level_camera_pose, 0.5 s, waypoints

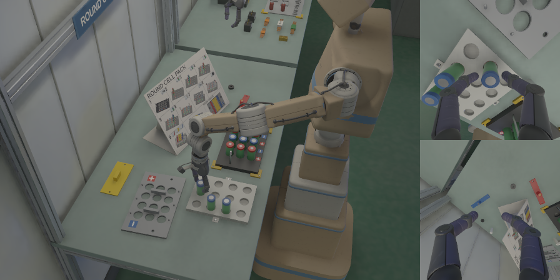R 97 1036 1816, -23 97 7, 46 17 -87, 44, tips 0 -30 146, 0 30 147. L -32 1304 1064, 0 100 0, -49 0 87, 43, tips 0 30 146, 0 -29 147. Base. Camera 1369, 0 71 71, 100 0 0
R524759704477597507546517413044t500500500i500500500 L492826516500600500451500587043t500500500i500500500 B500500500

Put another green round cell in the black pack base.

L492826517500600501450500587041t500498500i500502500 B500499500
